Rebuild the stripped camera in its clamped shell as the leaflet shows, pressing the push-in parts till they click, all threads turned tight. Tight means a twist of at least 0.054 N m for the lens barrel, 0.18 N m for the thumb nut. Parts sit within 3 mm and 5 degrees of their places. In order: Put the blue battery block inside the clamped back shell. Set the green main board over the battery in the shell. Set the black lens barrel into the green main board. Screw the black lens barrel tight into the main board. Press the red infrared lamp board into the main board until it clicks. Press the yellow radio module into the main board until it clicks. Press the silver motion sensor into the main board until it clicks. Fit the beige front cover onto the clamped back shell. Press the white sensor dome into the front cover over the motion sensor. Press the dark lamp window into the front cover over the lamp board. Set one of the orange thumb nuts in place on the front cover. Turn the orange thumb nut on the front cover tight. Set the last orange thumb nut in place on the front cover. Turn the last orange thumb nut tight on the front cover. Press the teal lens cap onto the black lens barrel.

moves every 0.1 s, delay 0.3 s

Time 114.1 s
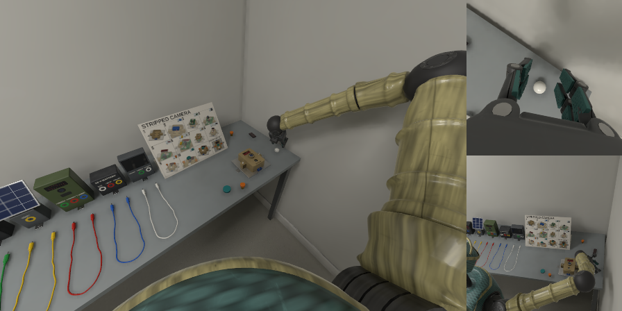C541 R571646445534581548582500442054e620528348 E486542

R500513500
R499508499
R499503499
hold
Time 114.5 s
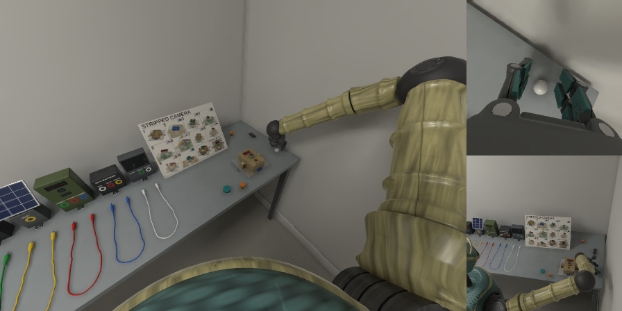C541 R572653445534581548581500442054e619531350 E486542

hold
R499500500500500500464
hold
hold
R500499500
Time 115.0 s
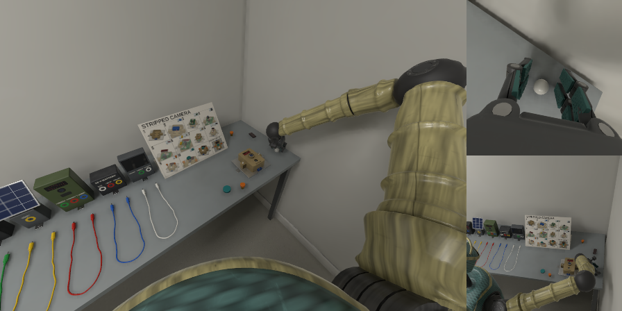C541 R572654445534581548581500442054e618532351 E486542

hold
hold
R499495499
R499487499
